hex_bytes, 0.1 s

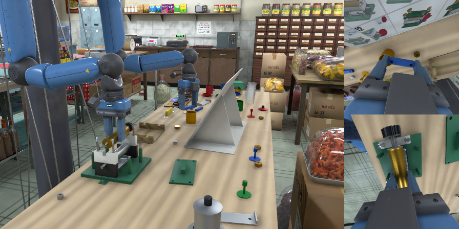R -177 337 903, 1 100 1, 96 -1 -28, 31. L 77 352 1355, 0 100 0, -74 0 -67, 71. Base. Camera 1273, 0 28 96, 100 -1 0

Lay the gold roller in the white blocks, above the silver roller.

8007FD834800800800FF980080080080080080057F800800800
